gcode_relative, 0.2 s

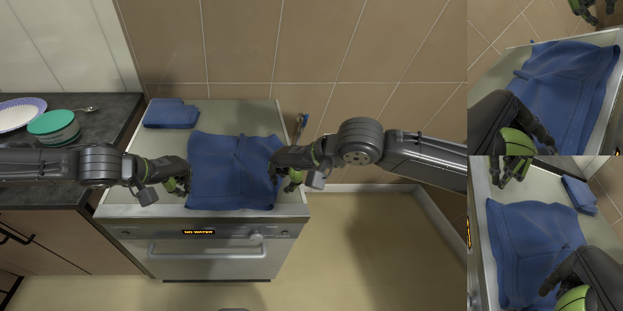R 416 -118 99, -2 1 -100, 67 74 -1, 9, tips 15 28 124, 16 61 126, 6 43 74, -10 40 66, -22 39 60. L 413 126 74, 2 -13 -99, -76 64 -10, 0, tips 15 -39 125, 17 -52 126, 6 -44 74, -10 -40 66, -22 -39 59. Base. Head 0 46. Camera 103 0 528, 69 0 -72, 0 -100 0

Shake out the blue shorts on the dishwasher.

T1 G91 G1 X-3.0 Y11.3 Z-7.5 A-0.5 B-0.4 C4.7 S2.4
T1 M100 (thumb) 0.8 3.4 0.0
T1 M100 (index) 1.0 -4.1 0.1
T2 G91 G1 X2.8 Y-4.2 Z-0.3 A1.3 B0.1 C-3.9 S0.0
T2 M100 (thumb) 0.9 -12.9 -5.6
T2 M100 (index) 2.4 15.9 -5.5
T2 M100 (middle) 0.0 0.2 -2.3
T2 M100 (ring) 0.0 -0.1 -2.0
